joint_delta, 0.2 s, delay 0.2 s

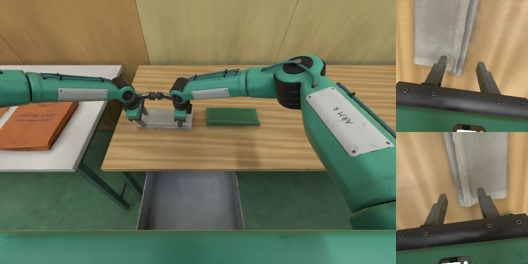R joints 87 1 -116 67 88 -55 -18, 679 81 877, 20 10 -97, 98 -5 20, 53. L joints 93 39 -123 86 91 -46 -44, 680 250 879, 20 -12 -97, -98 2 -20, 53. Torso joints 703. Base. Head 0 52. Camera 133 2 1487, 61 0 -79, 0 -100 0

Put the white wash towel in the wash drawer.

R469474504431503501464500 L465466512434515499457500 B500500500 E500500
